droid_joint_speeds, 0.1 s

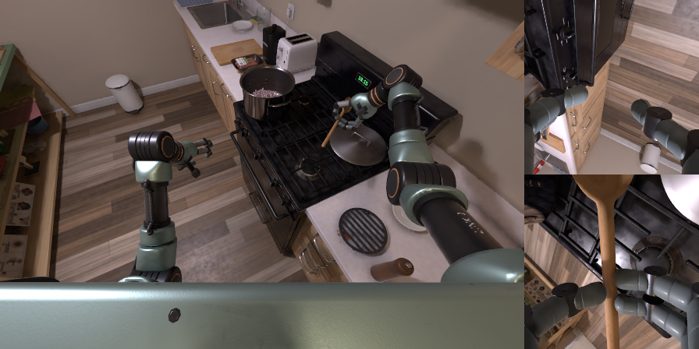R joints 52 16 50 39 -90 114, 705 -288 1162, 27 44 -86, -44 -73 -52, 5, tips 0 -13 129, 12 10 130, -12 10 131. L joints 8 0 121 6 -98 -52, 532 215 1158, 52 -10 -85, -47 79 -38, 51, tips 0 26 145, 12 -28 146, -12 -57 147. Torso joints 945. Base. Head 0 57. Camera 124 0 1692, 54 0 -84, 0 -100 0

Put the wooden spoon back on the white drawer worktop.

[-0.23, 0.35, 0.20, 0.15, -0.22, -0.66, 1.00, 0.000, 0.000, 0.000, 0.000, 0.000, 0.000, 0.000, 0.000, 0.000, -0.02, -0.04, 0.05, -0.11, -0.10, 0.04, 0.59, 0.000, 0.000, 0.000, 0.000, 0.000, 0.000, 0.000, 0.000, 0.000, 0.000, 0.000, 0.000, 0.00, 0.00, 0.00]
